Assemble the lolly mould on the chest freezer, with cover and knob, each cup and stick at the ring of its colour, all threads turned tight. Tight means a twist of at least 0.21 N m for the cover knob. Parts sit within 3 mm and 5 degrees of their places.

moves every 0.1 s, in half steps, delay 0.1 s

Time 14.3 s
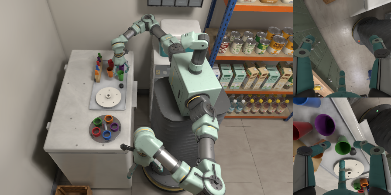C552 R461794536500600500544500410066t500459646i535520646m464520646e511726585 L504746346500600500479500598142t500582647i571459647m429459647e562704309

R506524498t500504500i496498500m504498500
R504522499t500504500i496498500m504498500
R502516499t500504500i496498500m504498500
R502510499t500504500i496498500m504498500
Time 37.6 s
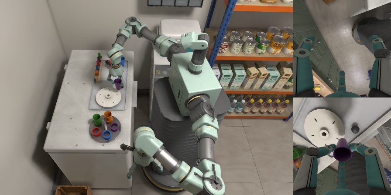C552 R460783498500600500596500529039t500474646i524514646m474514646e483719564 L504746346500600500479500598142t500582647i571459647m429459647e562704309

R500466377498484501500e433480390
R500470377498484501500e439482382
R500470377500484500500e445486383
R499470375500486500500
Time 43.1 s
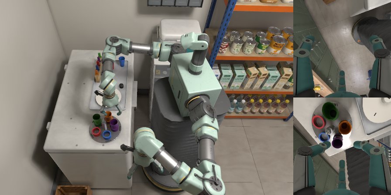C552 R457775440500600500584500555067t500458646i536521647m464521646e461711510 L504746345500600500479500598142t500582647i571459647m429459647e562704309

R485498634500494500500
R484506632500492500500
R484508632502492499500
R484506632502492499500
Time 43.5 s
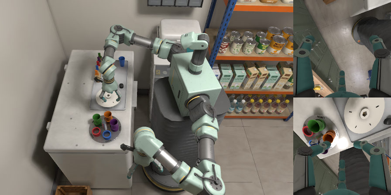C552 R455773462500600499581501558067t500458646i536521647m464521646e466709532 L504746346500600500479500598142t500582647i571459647m429459647e562704309

R483506634500492500500
R485506634500492500500
R485508634500492500500
R484506632502492499500
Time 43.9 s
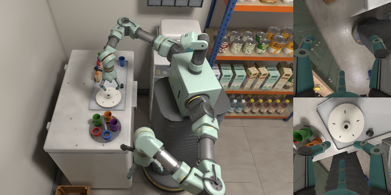C552 R452774486500600499578501562067t500458646i536521647m464521646e475710553 L504746345500600500479500598142t500582647i571459647m429459647e562704309

R484506632502494499500
R484506632500494500500
R484508632500494500500
R484508632501492502500
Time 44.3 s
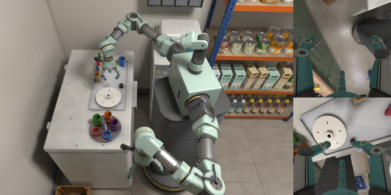C552 R449776509500600499576500566067t500458646i536521647m464521646e488712568 L504746346500600500479500598142t500582647i571459647m429459647e562704309

R484508632502492501500
R484510632502492499500
R484512630502494499500
R484518630500494500500
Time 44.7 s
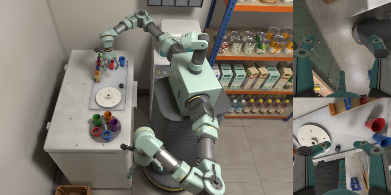C552 R446778533500600499572500569067t500458646i536521647m464521646e500714579 L504746346500600500479500598142t500582647i571459647m429459647e562704309

R485526627
R487536620500494500500
R489548597
R493554569
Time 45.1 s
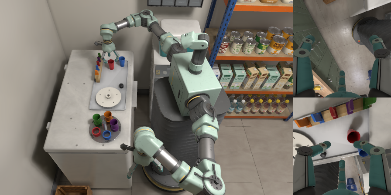C552 R443782556500600499570501571067t500458646i536521647m464521646e507717584 L504746346500600500479500598142t500582647i571459647m429459647e562704309

R497550538
R500538515
R502520501
hold
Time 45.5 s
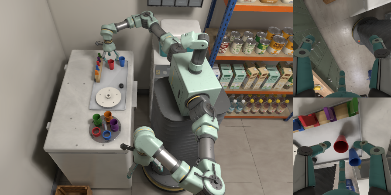C552 R441792565501600499569500572067t500458646i536521647m464521646e508720584 L504746346500600500479500598142t500582647i571459647m429459647e562704309

hold
hold
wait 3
R501496496
hold
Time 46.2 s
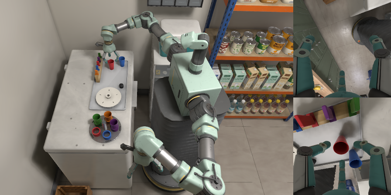C552 R442793565500600499569500572067t500458646i536521647m464521646e508720584 L504746346500600500479500598142t500582647i571459647m429459647e562704309

hold
hold
R503508497t500503500i497498500m503498500
R503518495t500505500i496497500m504498500
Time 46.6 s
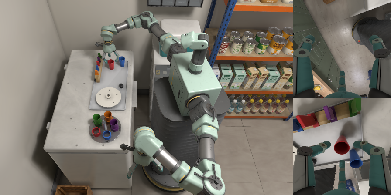C552 R441793565500600499569500572067t500458646i536521647m464521646e508720584 L504746346500600500479500598142t500582647i571459647m429459647e562704309

R503526495m504498500
R503526495t500504500i496497500m504498500
R501522498t500504500i496498500m504497500
R502516499t500504500i496498500m504497500
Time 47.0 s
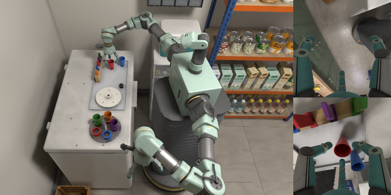C552 R441797564500600499569500572058t500463646i532518647m468519646e507722584 L504746346500600500479500598142t500582647i571459647m429459647e562704309

R502510499t500504500i496498500m504498500
Rt500504500i496498500m504498500
R502500499t500504500i496498500m504498500
R502498499t500504500i496498500m504498500
